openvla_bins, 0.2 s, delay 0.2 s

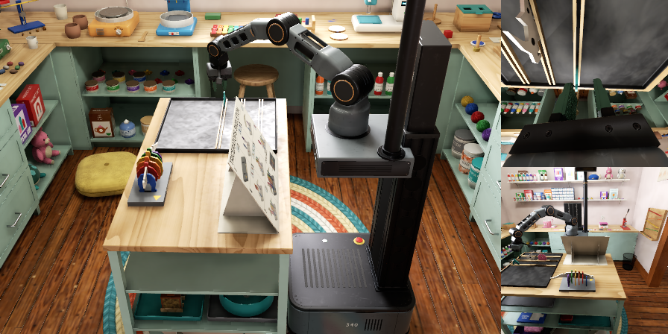R -130 -339 2227, -3 72 70, -97 14 -18, 30. Base. Camera 1879, -1 -83 -56

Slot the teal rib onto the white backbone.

131 128 136 130 141 137 82 128 128 128
